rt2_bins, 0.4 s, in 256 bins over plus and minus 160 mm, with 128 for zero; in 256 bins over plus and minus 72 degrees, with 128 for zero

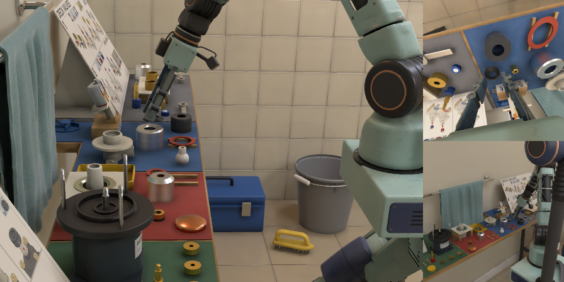R 496 -355 44, 42 2 -91, -5 100 0, 38. Base. Camera 466 1103 521, -7 -93 -36, -100 7 3

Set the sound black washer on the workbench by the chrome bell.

0 126 150 157 128 128 134 185 128 128 128
